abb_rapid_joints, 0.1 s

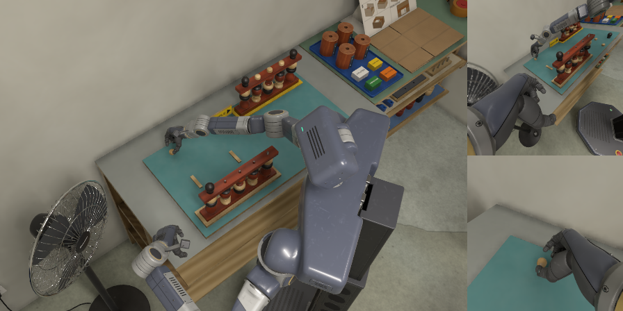R joints 34 56 -78 38 50 -27 50, 704 -286 56, 19 36 -91, 87 -49 0, 21, tips 15 21 124, 16 72 125, 6 43 74, -10 40 66, -22 39 60. L joints 69 75 -87 99 112 -70 -23, 405 177 275, -33 -24 -91, -57 82 -1, 35, tips 15 -13 124, 15 -82 125, 6 -43 74, -10 -40 66, -21 -39 60. Torso joints 687. Base. Camera 31 686 1650, 21 -53 -82, -93 -38 1
T_ROB_R: MoveAbsJ [33.6,55.6,-77.8,37.5,49.7,-27.5,49.6], vmax, fine, tool0;
T_ROB_R: g_MoveTo 21.5;
T_ROB_R: Set_thumb [15.1,21.3,123.9];
T_ROB_R: Set_index [15.5,72.0,125.4];
T_ROB_R: Set_middle [6.2,43.4,74.3];
T_ROB_R: Set_ring [-9.9,40.1,66.4];
T_ROB_R: Set_little [-21.6,38.9,59.8];
T_ROB_L: MoveAbsJ [69.3,74.9,-87.4,99.0,112.0,-70.1,-23.3], vmax, fine, tool0;
T_ROB_L: g_MoveTo 34.8;
T_ROB_L: Set_thumb [14.8,-12.6,124.1];
T_ROB_L: Set_index [14.7,-81.5,125.4];
T_ROB_L: Set_middle [6.4,-43.3,74.3];
T_ROB_L: Set_ring [-9.6,-40.4,66.2];
T_ROB_L: Set_little [-21.0,-39.5,59.9];
Set_torso [686.7];
Set_base [0.0,0.0,0.0];

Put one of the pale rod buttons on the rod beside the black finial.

T_ROB_R: MoveAbsJ [33.0,55.4,-77.5,36.4,50.3,-26.8,48.8], vmax, fine, tool0;
T_ROB_R: g_MoveTo 21.1;
T_ROB_R: Set_thumb [15.3,21.2,123.9];
T_ROB_R: Set_index [15.4,72.0,125.4];
T_ROB_R: Set_middle [6.2,43.5,74.5];
T_ROB_R: Set_ring [-9.9,40.0,65.9];
T_ROB_R: Set_little [-21.0,38.7,59.5];
T_ROB_L: g_MoveTo 34.9;
T_ROB_L: Set_thumb [14.9,-11.8,124.2];
T_ROB_L: Set_index [14.7,-81.7,125.4];
T_ROB_L: Set_middle [6.5,-43.3,74.4];
T_ROB_L: Set_ring [-9.6,-40.4,65.9];
T_ROB_L: Set_little [-20.8,-39.5,60.0];
